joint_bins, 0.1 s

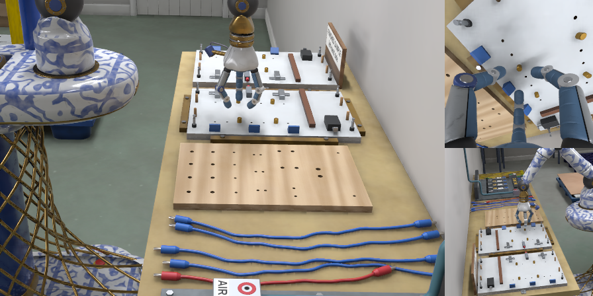R joints -3 35 -5 111 5 33 -35, 493 -6 80, 0 0 -100, 87 49 0, 46, tips 0 -32 147, 26 15 146, -27 16 147. Torso joints 586. Base. Camera 427 -1410 681, 2 88 -47, 100 -1 2

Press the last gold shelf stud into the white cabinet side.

127 118 127 134 127 133 129 88 128 128 128 128 128 128 128 128 128 128 128 128 128
